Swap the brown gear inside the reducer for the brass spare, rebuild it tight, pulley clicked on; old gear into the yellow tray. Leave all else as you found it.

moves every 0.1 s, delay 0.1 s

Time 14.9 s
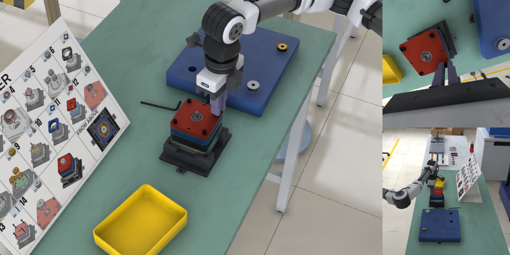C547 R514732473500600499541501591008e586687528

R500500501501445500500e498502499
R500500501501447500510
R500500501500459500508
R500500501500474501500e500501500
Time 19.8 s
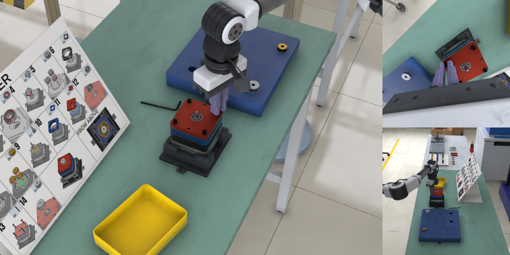C547 R514731473500600500440500420008e587676528

R500500500500443501500e498510501
R500500501501443501500
R500500501501443500500e497509500
R500500500500443500500
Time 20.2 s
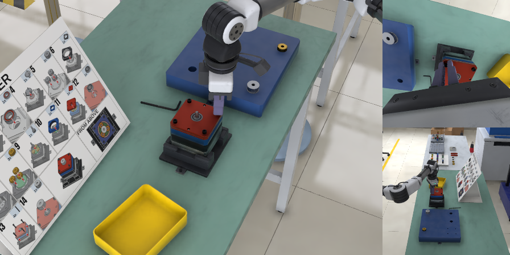C547 R514731473500600500507500400008e587680528

R500501500500443500500e499508501
R500501500500443501500
R500501500500443501500e498508500
R500501500500443500500
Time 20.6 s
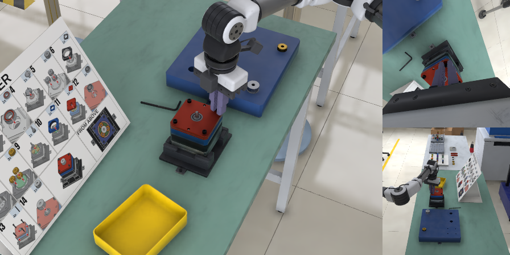C547 R514731473500600500577500437008e586684528

R500501500501442500500e500506501
R500501500501442501500
R500501500500443501500e499505500
R500501500500443500500
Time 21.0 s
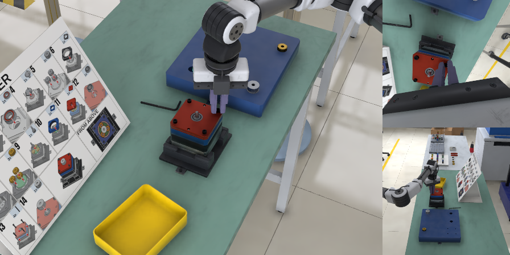C547 R514731473500600500599500514008e585687528

R500501500500443500500
R501501500500443500500e499507500
R501501500500443500500e500502500
R500501500500443501500e503491501
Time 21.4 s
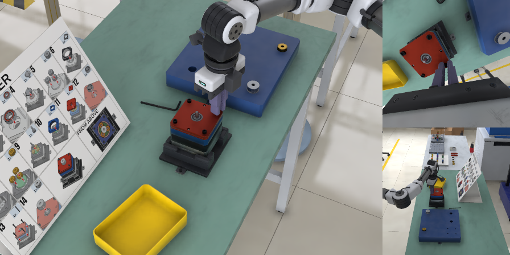C547 R514731473500600500558500581008e585690528

R500501500500443501500e503491501
R501501501500443500500e501495500
R501501501501445500510
R501501501501458500509
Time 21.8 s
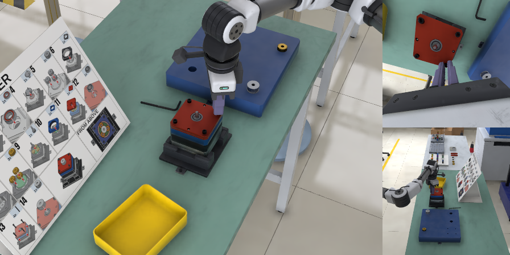C547 R514731473500600500481500598008e585687528

R500501500500473500500
R500501500500487500500
R500501500500495500500
hold
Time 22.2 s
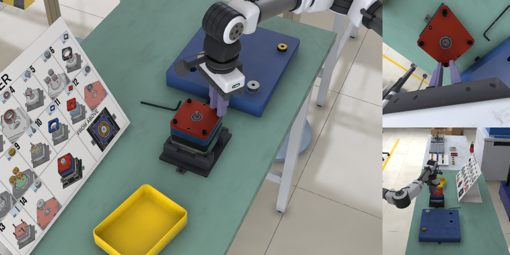C547 R514731473500600500448500586017e585689528

R500500500
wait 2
R500500500500523500500e501494500
R500500500500546500500
R500500500500556500500e501493500
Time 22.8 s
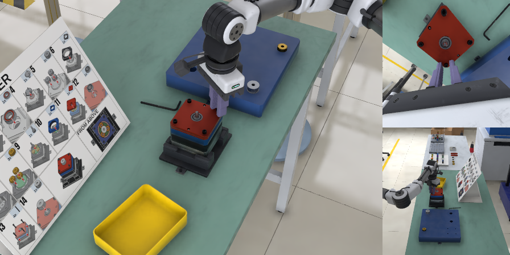C547 R514732473500600500458500591017e585689528

R500500500499557499500e503492501
R500500500499557499500
R500500500500557500500e502492500
R500499500500557500500
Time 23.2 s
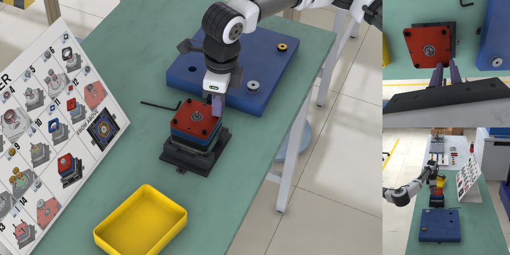C547 R514732473500600500537500593017e586686528

R500499500500557500500e501490499
R500500500500557499500
R500500500500557499500e501490499
R500500500500557500500
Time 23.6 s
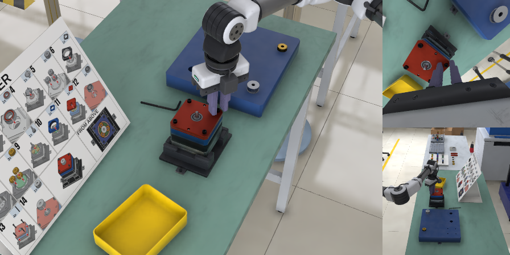C547 R514731473500600500596500528017e586681528

R500500500500557500500e502490499
R500500500499557500500e503488499
R500500500499557500500
R500500500500557500500e502488498
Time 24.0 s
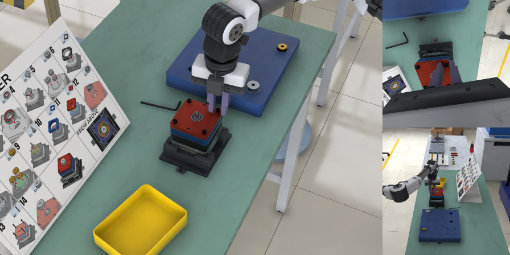C547 R514731473500600500586500449017e587677528

R500500500500557499500
R500499500500557499500e502486497
R500500500499557500500
R500500500500557500500e503486497
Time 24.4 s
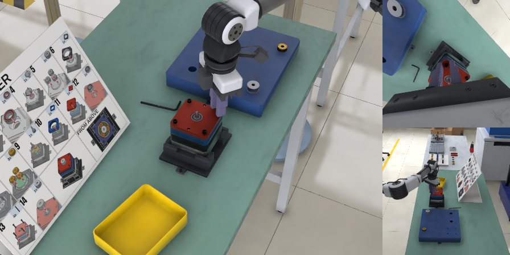C547 R514731473500600500531500405017e588673527

R500500500500557500500
R500500499499557500500
R500500500499557500500e501500501
R500500500499557500500
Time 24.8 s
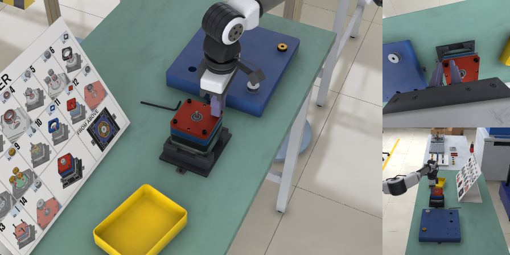C547 R514731473500600500452500412017e589668526

R500500500500557500500
R500500500500557499500e499501500
R500499500499557499500
R499500500499557500500
